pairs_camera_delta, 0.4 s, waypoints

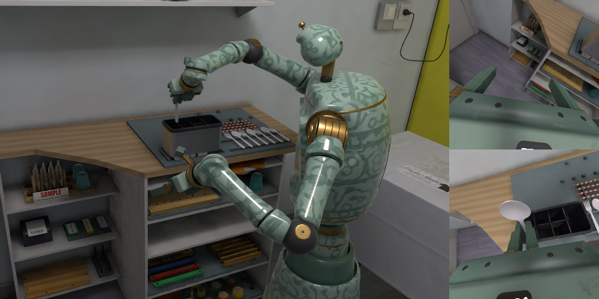R -171 -179 1639, -38 38 84, 88 -14 46, 8. L -171 110 1380, -68 26 69, 62 -30 73, 110. Base. Camera 782, 7 -91 -42

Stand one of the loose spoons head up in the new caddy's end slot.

R: position x=-8 y=+58 z=+30 rotation rx=-0.1 ry=+0.0 rz=+0.0 grip=-1 | L: position x=-1 y=-1 z=+0 | base forward=-1 left=+0 turn_left=+0.0
